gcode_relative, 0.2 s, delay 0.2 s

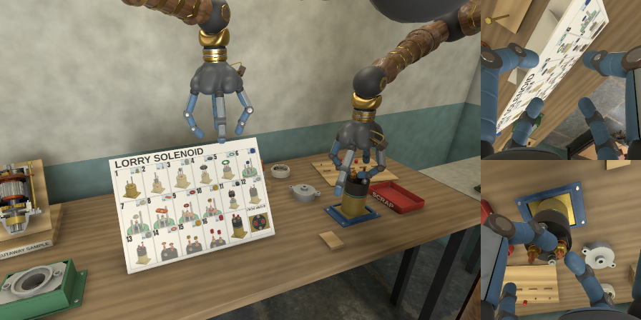R 406 -7 150, 0 0 -100, 85 53 0, 20, tips 0 -20 162, 125 0 172, 0 20 162, -125 0 172. L 505 385 319, 0 0 -100, -17 -99 0, 83, tips 0 51 179, 52 0 179, 0 -51 178, -52 0 179. Base. Camera -191 553 569, 86 -28 -43, -32 -95 -3

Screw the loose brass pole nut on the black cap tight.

T1 G91 G1 X0.0 Y0.3 Z0.3 A0.0 B-0.1 C5.3 S12.7
T1 M100 (thumb) 0.0 3.8 0.1
T1 M100 (index) 2.7 0.0 -1.8
T1 M100 (middle) 0.4 -3.4 0.0
T1 M100 (ring) -2.6 0.0 -2.6
T2 G91 G1 X0.0 Y0.0 Z0.0 A0.0 B0.0 C0.0 S83.3
